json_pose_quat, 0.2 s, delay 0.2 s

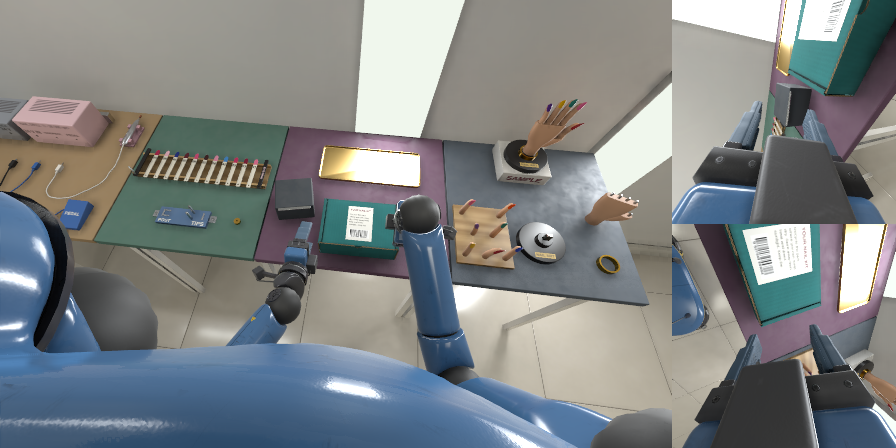R 497 -61 182, 37 4 -93, 92 10 37, 70. L 432 175 154, 92 7 -38, -37 -5 -93, 60. Base. Camera 94 15 883, 47 11 -88, 23 -97 0
{"right": {"position": [0.497, -0.061, 0.182], "rotation": [0.129, 0.654, 0.732, 0.141], "gripper": 0.070}, "left": {"position": [0.432, 0.175, 0.154], "rotation": [0.406, -0.614, 0.558, -0.383], "gripper": 0.060}, "base": [0.000, 0.000, 0.000]}

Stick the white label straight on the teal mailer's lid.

{"done": true}
